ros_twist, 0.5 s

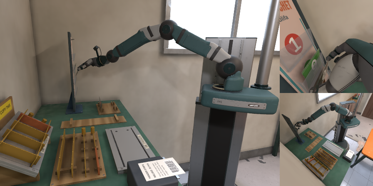R 51 -843 269, 54 -71 -46, -80 -61 0, 50, tips 15 3 124, 15 91 125, 6 44 65. Base. Camera 1008 -102 412, -91 -32 -25, -34 94 2

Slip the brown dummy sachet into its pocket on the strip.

twist: {linear: {x: 0.015, y: -0.021, z: -0.059}, angular: {x: 0.10, y: 0.06, z: 0.04}}
gripper: {position: 0.035}
thumb: {thumb_x: 0.000, thumb_y: 0.000, thumb_z: 0.000}
index: {index_x: 0.000, index_y: 0.000, index_z: 0.000}
middle: {middle_x: 0.000, middle_y: 0.000, middle_z: 0.000}
cmd_vel: {linear: {x: 0.000, y: 0.000}, angular: {z: 0.000}}
